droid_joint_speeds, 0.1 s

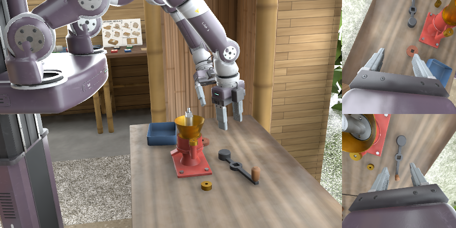R joints -22 60 5 76 7 32 62, 539 19 165, 8 10 -99, 71 69 13, 58. L joints 29 45 43 62 52 47 42, 498 284 144, 23 -52 -82, -92 -39 -1, 76. Torso joints 841. Base. Camera 453 -956 552, -9 93 -35, 100 8 -5

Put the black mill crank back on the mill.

[-0.02, 1.10, -0.26, -1.16, -0.19, 0.60, 0.85, 0.39, 0.00, -0.01, 0.01, 0.01, 0.00, 0.00, -0.01, 0.19, 0.001, 0.000, 0.000, 0.00]
